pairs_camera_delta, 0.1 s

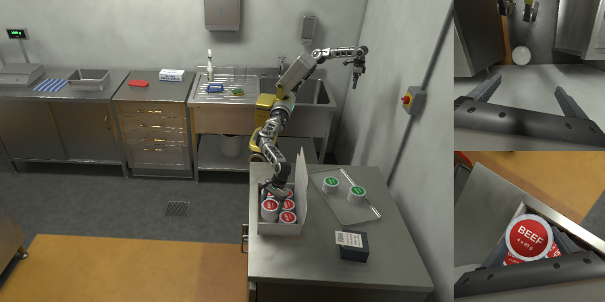R 209 264 1628, -22 89 41, -65 -44 61, 84. L 825 -440 2208, 0 81 59, 31 -56 77, 110. Base. Camera 1308, 0 -81 -59

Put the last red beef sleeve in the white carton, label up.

R: position x=+2 y=+25 z=+20 rotation rx=-0.1 ry=+0.0 rz=+0.1 grip=-4 | L: position x=+0 y=+0 z=+0
